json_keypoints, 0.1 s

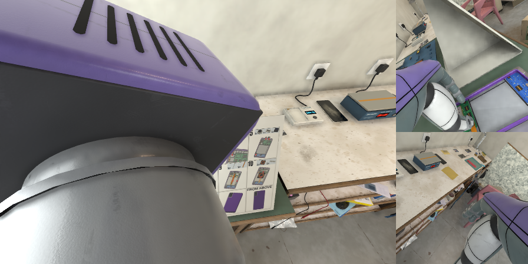R 355 -11 1266, 0 0 -100, 100 0 0, 96, tips 15 -12 123, 21 106 124, 4 106 125, -13 107 122. L -116 388 892, 5 -10 -99, -98 21 -7, 14, tips 15 -26 125, 15 -67 126, 6 -44 74, -10 -40 66. Base. Head 70 50. Camera 65 73 1399, 22 61 -76, 94 -34 0
{"right": {"points": [355.0, -11.3, 1385.5, 297.0, -11.0, 1265.5, 413.0, -10.9, 1265.5], "thumb": [14.9, -12.0, 123.1], "index": [21.1, 105.6, 124.2], "middle": [4.0, 106.2, 125.3], "ring": [-12.5, 106.7, 121.6]}, "left": {"points": [-121.7, 399.5, 1011.6, -132.6, 391.3, 891.1, -99.1, 384.1, 893.5], "thumb": [14.7, -26.4, 124.8], "index": [15.1, -67.5, 125.8], "middle": [6.3, -43.9, 73.9], "ring": [-9.8, -40.4, 65.8]}, "base": [0.0, 0.0, 0.000], "head": [1.226, 0.867]}

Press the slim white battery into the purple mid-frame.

{"left": {"points": [-121.8, 399.4, 1011.7, -132.5, 391.2, 891.2, -99.3, 384.1, 893.6], "thumb": [14.9, -26.5, 124.8], "index": [14.8, -67.9, 125.7], "middle": [6.3, -43.9, 73.7], "ring": [-9.8, -40.4, 65.1]}, "base": [0.0, -0.1, 0.000]}
